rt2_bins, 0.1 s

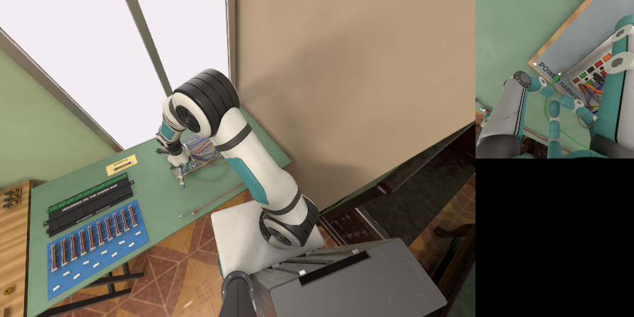R 491 309 66, 0 0 -100, 13 -99 0, 16, tips 0 -16 133, 113 -36 129, 10 13 133, -10 12 132, -112 -36 129. Base. Camera 8 169 832, 50 -16 -85, -29 -96 0

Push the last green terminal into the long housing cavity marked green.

0 128 128 121 128 126 128 230 128 128 128 128 128 128 128 128 128 128 128 128 128 128 128 128 128 128
